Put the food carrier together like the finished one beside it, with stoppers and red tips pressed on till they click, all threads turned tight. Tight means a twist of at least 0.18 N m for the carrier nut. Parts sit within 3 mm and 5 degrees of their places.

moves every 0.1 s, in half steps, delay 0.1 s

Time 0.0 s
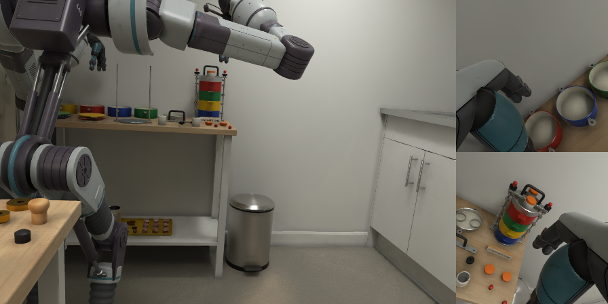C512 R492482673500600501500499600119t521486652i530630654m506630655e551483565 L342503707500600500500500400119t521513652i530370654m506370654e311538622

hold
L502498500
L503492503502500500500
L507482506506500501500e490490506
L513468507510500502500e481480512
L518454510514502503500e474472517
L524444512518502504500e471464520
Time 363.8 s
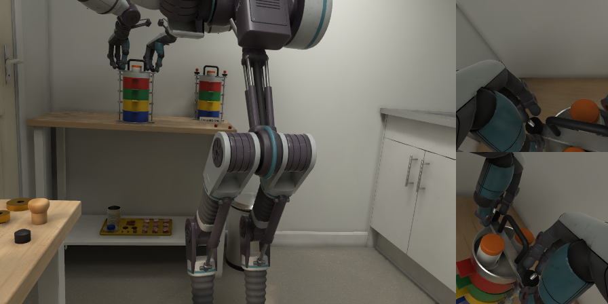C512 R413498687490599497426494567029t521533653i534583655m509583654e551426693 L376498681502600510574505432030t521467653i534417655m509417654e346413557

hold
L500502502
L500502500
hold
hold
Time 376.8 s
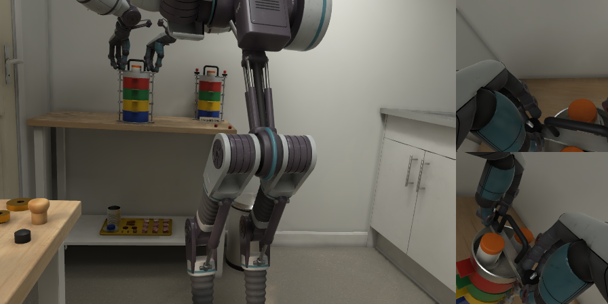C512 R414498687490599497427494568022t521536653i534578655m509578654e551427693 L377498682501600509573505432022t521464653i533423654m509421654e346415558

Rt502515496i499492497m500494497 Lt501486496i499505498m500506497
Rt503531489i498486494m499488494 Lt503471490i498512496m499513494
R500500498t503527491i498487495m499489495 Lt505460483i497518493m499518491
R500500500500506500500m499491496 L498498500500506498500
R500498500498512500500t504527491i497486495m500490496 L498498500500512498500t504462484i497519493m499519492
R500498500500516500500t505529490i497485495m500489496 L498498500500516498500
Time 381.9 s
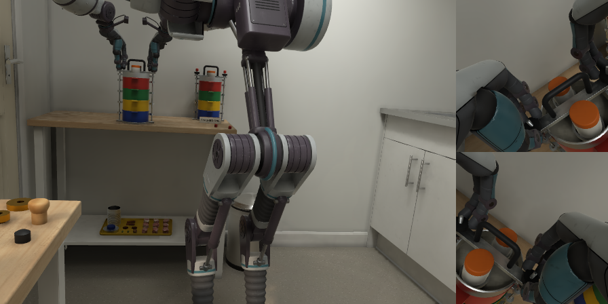C512 R413498687489599502466495594017t521539653i533577655m509575653e538424690 L376499682508600504500504400016t521460652i534424654m508424654e343423544

hold
Rt504515496i499492497m500495498 Lt500487496i499507498m500506498
Rt499500500i500499500m500499500 Lt500499500i500501500m500501500
Rt500499500i500501500m500501500 Lt500501500i500499500m500499500
hold
Rt501500500i500501500m500501500 Lt500500499i500499499m500499499
Ri500501500m500501500 Lt500500499i500499500
Rt501497500i500504500m500504500 Lt500503500i500496500m500496500
Rt501497499 Lt500504500m500496500
Ri500502500m500502500 Lm500496500
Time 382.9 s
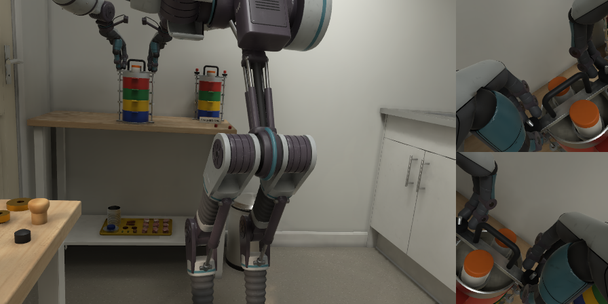C512 R413498687489599502467495594025t521535653i534581655m509579653e538424690 L376498682508600504499505400023t521463652i534420654m508420654e343423544

Rt500499500i500501500m500501500 Lm500499500
Rm500501501 Lm501500500
Rm500502501 Lt500501501
R500500500500492500500 L500500498500488500500m501500501
R500500500500474498500 L502500498500468500500
R502500502500462498500 L504500499500450500500i499499500e501500506
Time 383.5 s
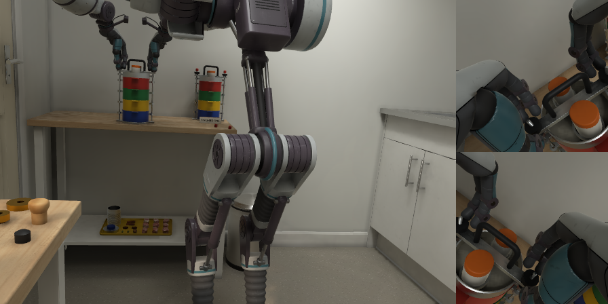C512 R413498687489599502465495594029t522533653i534582655m509582654e539424691 L376499682508600505502504400029t521467653i534418654m509418654e343423544

R502500502498462500500 L506498499500438500500
R502500502498466502500 L504500501500430500500
R500498502500466502500 L502498502500430502500e507474549
R502500502500466502500 L502500500500432502500
R500500502500470502500 L502500500500444502500
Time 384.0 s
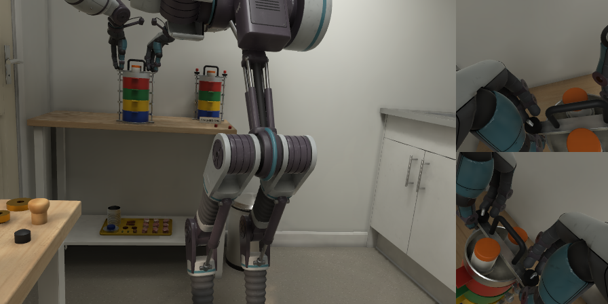C512 R413498687490600499435495576029t522533653i534582655m509582654e549426693 L377498682505599509558504419030t521467653i533417654m509417655e345419552

L502500500500470502500
R500500500500494500500
hold
hold
hold
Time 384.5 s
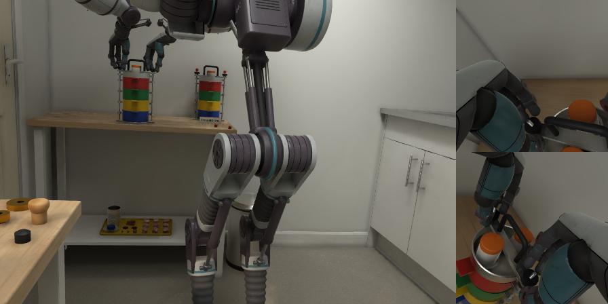C512 R413498687490600497427495568029t522533653i534582655m509582654e551427693 L377498682502600510573505431030t521467653i533417654m509417655e346417556

Ri500498500m500499500 L499502504t500498500m500502500
R500500500t500504500i500495500m500496500 L499504504t500495500i500503501m500505500
Ri500494500m500495500 Lt500495500m500506500
Ri500494500m500495500 L498500500t500495500i500505500m500506500
Rt500503500m500495500 L498500500t500498500i500507500m500500499
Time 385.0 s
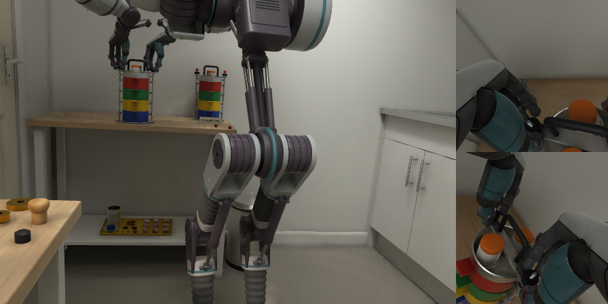C512 R413498687490599497427495568023t522535653i534578655m509579654e551427693 L377499682502600509572505431023t521463653i533419655m509421655e346416557

Rt500506499i499496499m500497499 Lt501486496i499508498m500507497
Rt502521493i498489496m499490495 Lt503472490i498513496m499513494
R500502498498502500500t504535486i497482493m499484492 Lt502475491i499510496m499512495
R500500500498506500500t504535486i497482493m499483492 L500498500500504500500t502477492i499510496m499512495
R500498500500512502500t504535486i497481493m499483492 L500498502500512502500t502475491i498511496m500512495
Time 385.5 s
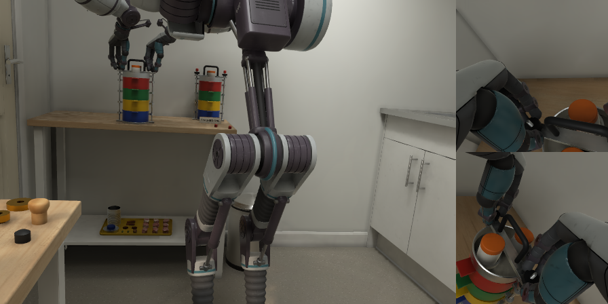C512 R413498687490599497428495569016t522539652i534575655m509576654e551427693 L376499682502600509572505431017t522460653i533424655m508423654e346416557

R498498500500514502500 L498498502500516500500t501477493m500512496
R500498500500514500500t504532487i497482493m499484493 L500498500500516500500t501477492
R500498500500512500500t504530489i497484494m499486494 L500498500500520500500t500474491i498513496m500512495
R500500500500508500500t504527490i497486495m499487495 L500498500500524500500t500473490m500513494
R500500500500506500500t504525491i497487495m499488495 L500498500500524498500t499474491m500512495
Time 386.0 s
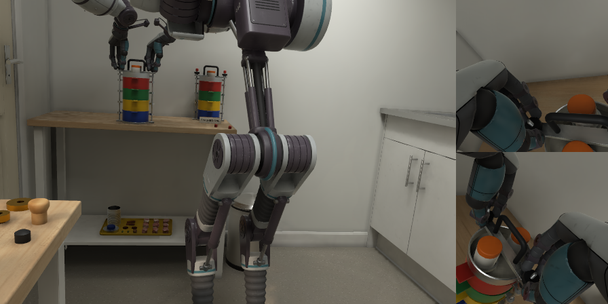C512 R413498687489599497436495576015t520539652i535574654m509576654e549427693 L376499682502600508563505422016t524460653i533423655m508424654e345418554

R500500500500506500500t505523493i497488496m500489496 L500498500500524498500t497476492i498513496m500511496
R500500500500506500500t505521493i497489496m500490496 L500498500500518498500t496478492i498512496m500510496
R500500500500504500500 L502500500500512500500t495479493
R500500500500504500500t505520494i497490496m499491496 L502500498500510500500t494480493i499511496m500508497
L502498498500510500500t493481493
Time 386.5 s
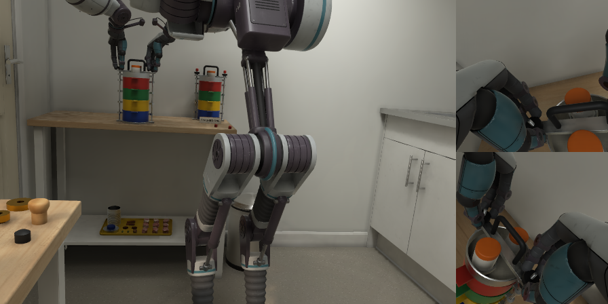C512 R413498687489599498440495580016t520539652i534574654m509576654e547427692 L376499682504600508549505413016t527460653i533422655m509425654e344420549

R500500502500504500500t505521493i497489496m499490496 L502500498500510498500m500507497
Rt506523492 L502500498500508498500t492481494
R500500500500500500500t506524492i498488496m500490496 L500500500500498500500
R500500500500498500500
Lt491481493m500508497
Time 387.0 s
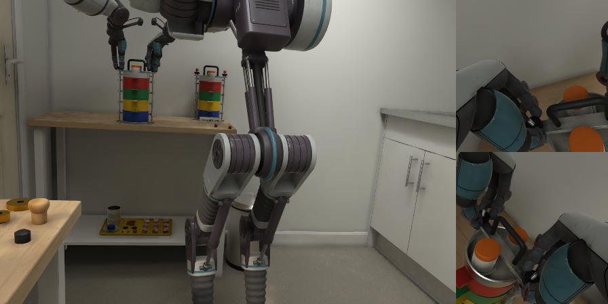C512 R413498686489599498441496581016t520539652i534574654m508576654e547427692 L376499682505600508546505411017t527460653i534422655m509425654e344420549

hold
R500500500
Rt504518495i498491497m499492497 Lt493486495i498508498m500506498
Rt501506499i499497499m500497499 Lt497495498i499503499m500502499
Rt500499500i500501500m500501500 Lt500501500i500499500m500499500
hold
Ri500501500m500501500 L500500498500502500500t499501500m500499500
Rt501500500i500501500m500501500 Li500499500m500499500
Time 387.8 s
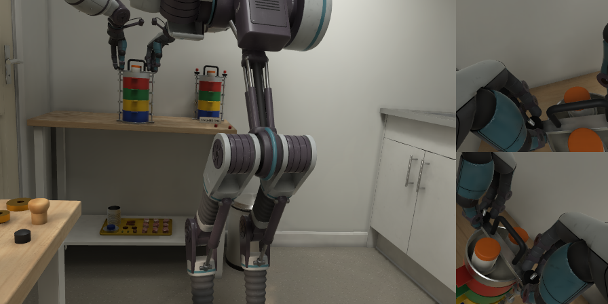C512 R413498686489599498441496580019t520536653i535576655m509577654e547427692 L376499682505600508547505412020t527462653i534420655m508423654e344420549

Rt500498500i500503500m500503500 L502500500t499503500i500498500m500497500
Rt501496500i500504500m500505500 Lt498505500i500496500m500494500
Rt500496500m500505500 Lt496505500m501494500
Rt500498500i500504500m500503500 Lt496503500i499499500
Rt501500500i499503500 Lt497500500m500499500
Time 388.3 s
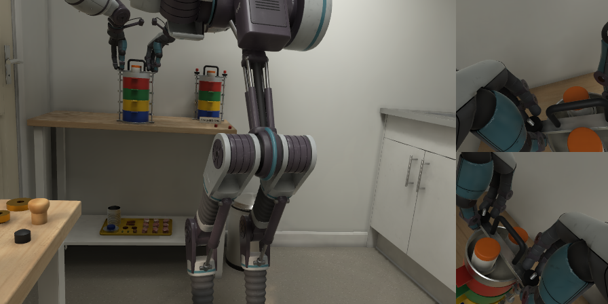C512 R413498686489599498441496580028t521533653i535580655m509582654e547427692 L376499682505600508546505411030t524467653i534416655m509417654e344420549

Lm500501500
hold
Lt499500500
L500500500500504500500
R498498500502496500500 L500498498500518500500
R498498500502494500500 L498498498500536498500
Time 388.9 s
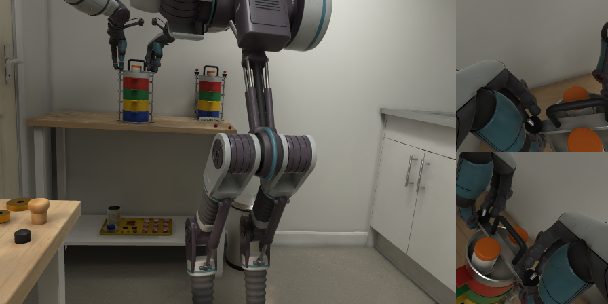C512 R413498686489599498440496580029t522533653i534583655m509583654e547427692 L376499682505600507544505410029t522467653i533417655m509417654e344421548

R498498500502492500500 L498500498500550498500
R500500500500490500500 L496500499500556498500
R500500502500490500500 L498500502500558500500
R502500502500490500500 L498500502500556498500
R500500500500490500500 L500500502500556498500
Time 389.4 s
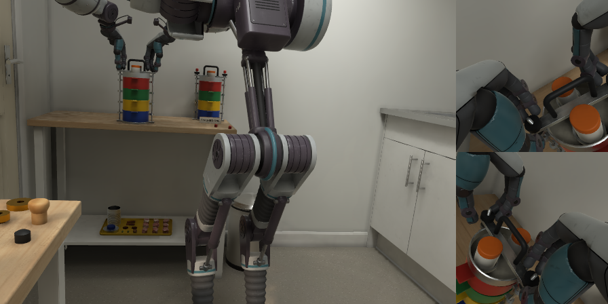C512 R413498686490599498435495576029t522533653i534583655m509583654e548427693 L376499682507600505505504400030t521467653i534417655m509417654e343423545

R500500500500490500500 L500498502500556498500e496522518
R500500500500490500500 L500498502500552498500
R502500502500492500500 L498500500500544498500
L500500500500528500500
R500500500
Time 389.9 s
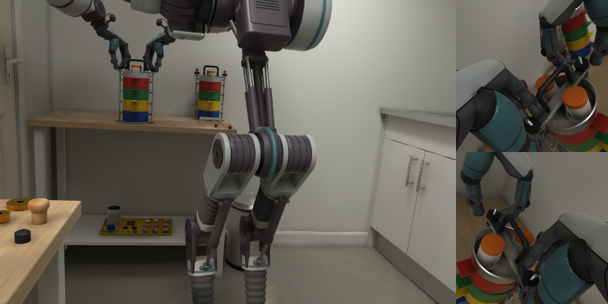C512 R413498687490599498428495569029t522533653i534583655m509583654e551427693 L376498682510599501457505410030t521467653i533417655m509417654e343427549

L502500500
hold
hold
hold
L498500500
L498500500
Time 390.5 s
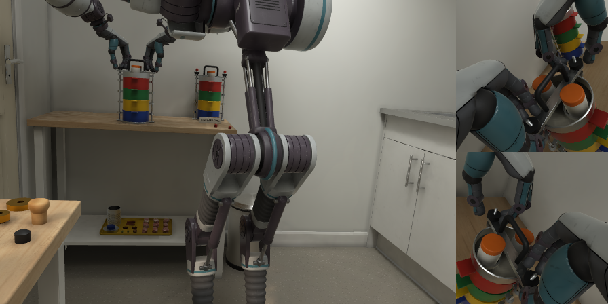C512 R413498687490599497428494569029t522533653i534583655m509583654e550427693 L376498682510600500455505411029t521467653i533417655m509417654e343427550

hold
hold
Rt500501501i500498500m500499501 L499500504t500498500i500503500m500502500
R502500498t500504501i500495500m500496501 L501500506t500495500i500506500m500505500
Ri500495500 Li500506500
Rt500506500i500495500m500494500 L500500502t500495500i500505500m500505500
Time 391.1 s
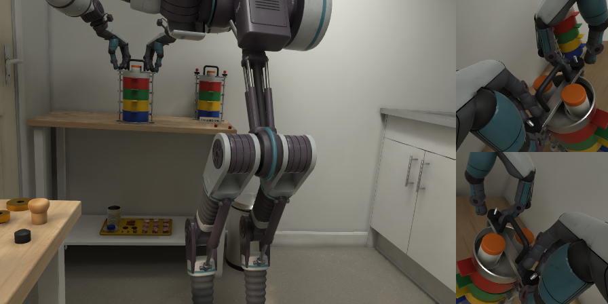C512 R413498686490599497428494569025t522535654i534580655m509580655e551427693 L376498683510600500455505411023t522464653i534421655m509420654e343426550

Rt500506500i500496500m500495500 Lt500494499i500504499m500502499
Rt501515496i499493498m500493497 Lt502482495i499509497m499507497
Rt503528489i498487495m499487493 Lt503472489i498515494m499512494
Rt503531487i497486494m499486492 Lt502476492i498512496m499510496
R500500500500510500500t502525491i498489496m499488495 Li498513496m500510496
R500498500500520500500t502525491i498489496m500489495
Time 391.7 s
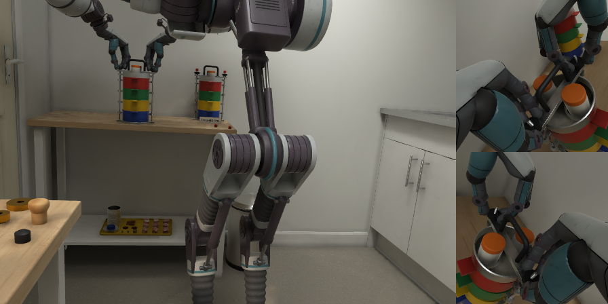C512 R414498686490599497428495569016t522540653i534576654m508577654e551427693 L376499683510600500455504411017t521460653i534423655m509423653e343426551

R500498500500524500500t503528489i498487495m500487494 Lt503478493
R500498500500526500500 Lt502482494i497511496m499508497
R500498500500526500500t504527490i498488496 Lt502487497i498508498m500505499
R500498500500526500500
R500498500500526500500 Lt502486496i498509497m500506498
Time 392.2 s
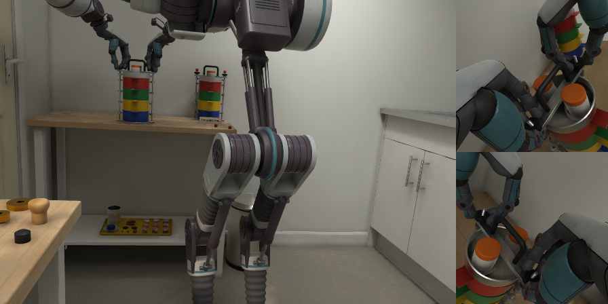C512 R413498686489599499446495584015t519540652i534575654m509577654e545427692 L376499683510600500455505411018t521461653i534423655m509423654e343426551

R500498500500526500500 Li498509497
R500498500500526498500t508525491i497490496m499487494 Lt501488497m499505498
R500498502500528498500
R502498502500528500500t510523492i497490497 Lt502486496
R502498500500526500500
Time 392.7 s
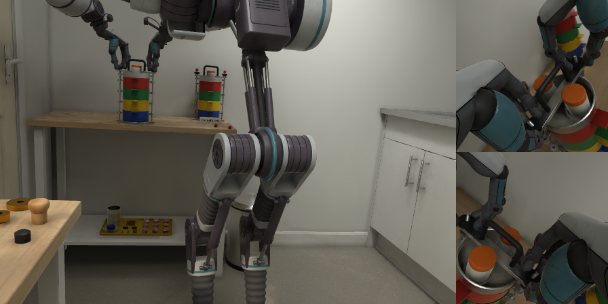C512 R413498686489599501466495594014t515541652i534574653m509578654e538426691 L376498683510600500455505411018t521461653i534423655m509423654e343426551

Rt513524492
R502500500500498500500 L502500500
hold
Rt514524492
L500500500
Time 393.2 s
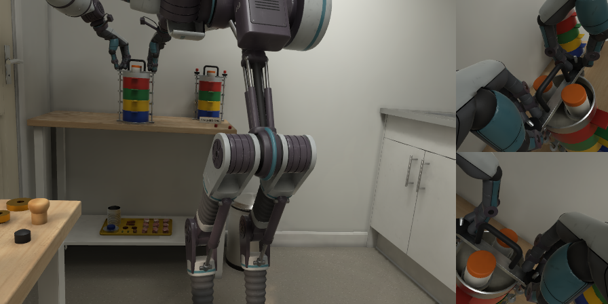C512 R413498686489599502471495595015t516541652i534574654m509578654e537426691 L376498683510600500455505411018t521461653i534423655m508423654e343426551

hold
Rt513520494i498492497m499488495 Lt502489497i499508498
Rt505509498i499497499m500495498 Lt501495499i499503499m500502499
Rt499500500i500501500m501500500 Lt500501500i500499500m500499500
Rt499500500m500501500
Rt500499500i500501500 Lt500501500m500499500
Ri500501500m500501500 Lt500501500i500499500m500499500
Rt501498500i500502500m500502500 Lt500502500i500498500m500498500
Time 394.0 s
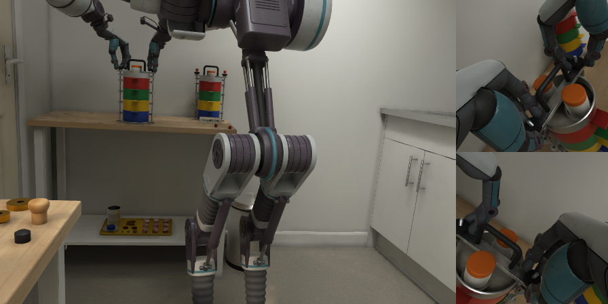C512 R413498686489599502471495596019t515538652i535576654m509581655e537426690 L376499683510600500455505411022t521463653i534420655m508421654e343426551

Rt503495500i499506500m500505500 Lt500504500i500496500m500496500
Rt505494500i499507500
Rt505496501i499507500m500502500 Lm500498500
Ri500503501m500499500
Ri500500501m500498500 Li499500500
hold
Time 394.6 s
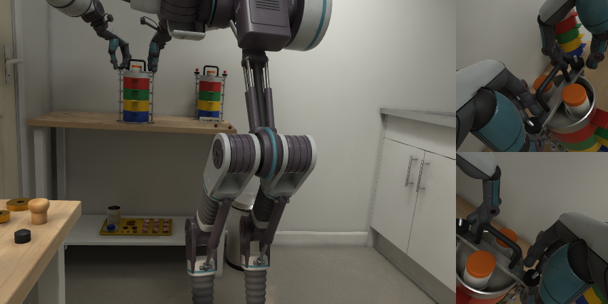C512 R413498686489599502471495596031t520533653i534584654m509584655e537426690 L376499683510600500455505411029t521467653i534417655m508417654e343426551

Ri500499500
Lm501500500
R500500502500490500500 L500500500500482500500
R502498502500476500500 L500500498500458500500
R503496503500466498500 L500498498500444500500
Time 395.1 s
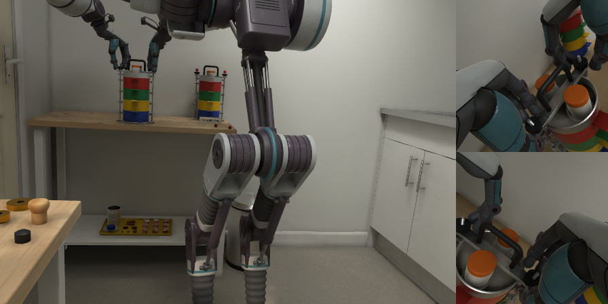C512 R413498686489599501467495594030t521533653i534583655m509583655e538426691 L376499683510600501463504407029t521467653i533417655m509417654e343426550

R505496503500466500500 L503496497500444500500
R503498503500466500500 L504498499502444500500e504480484
R502502502500468502500 L502502500502444502500e501492494
R498502502500476502500 L500500500500458502500
L500500500
